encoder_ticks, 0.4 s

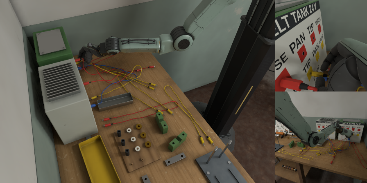R joints 2 28 66 -35 -49 102, 842 -105 97, 67 16 -72, 23 -97 0, 7, tips 22 38 128, 24 75 131, 7 53 90, -13 49 79. Torso joints 730. Base. Camera 647 813 827, -10 -66 -74, -99 15 -1
2075,2365,2801,1651,1487,3205,7,22,38,128,24,75,131,7,53,90,-13,49,79,730,0,0,2048

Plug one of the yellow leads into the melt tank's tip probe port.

2077,2345,2812,1634,1523,3249,7,22,38,128,23,75,131,8,52,89,-13,49,79,730,0,0,2048
